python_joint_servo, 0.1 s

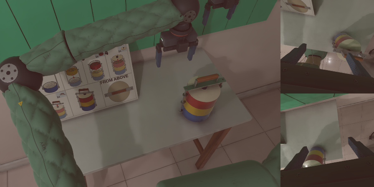R joints -24 132 32 95 127 -87 25, 731 -450 316, 0 0 -100, 0 -100 0, 110. L joints 114 12 -78 102 116 -101 -90, 566 -169 325, 0 0 -100, -7 -100 0, 110. Torso joints 455. Camera 67 155 918, 55 -21 -81, -35 -94 1
right.servo_j([-0.427, 2.305, 0.559, 1.665, 2.221, -1.516, 0.437])
right.gripper.move(0.110)
left.servo_j([1.987, 0.218, -1.363, 1.773, 2.032, -1.758, -1.569])
left.gripper.move(0.110)
torso.move(0.455)

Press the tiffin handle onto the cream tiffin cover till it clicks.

finish()
